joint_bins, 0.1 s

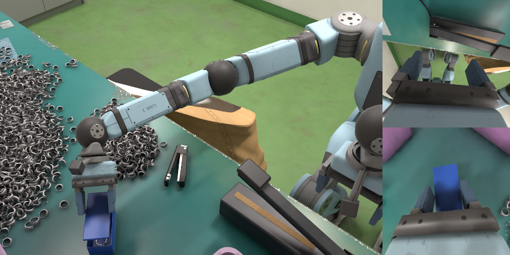R joints 80 29 -55 26 -79 68 -62, 904 -438 105, 51 57 -64, 75 -66 0, 57. L joints 93 7 -65 74 86 -115 66, 633 -2 272, 0 0 -100, 0 -100 0, 94. Torso joints 79. Camera 1135 64 851, -53 -48 -69, -67 74 0

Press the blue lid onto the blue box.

127 127 128 127 128 127 126 128 128 128 128 128 128 128 128 255 128
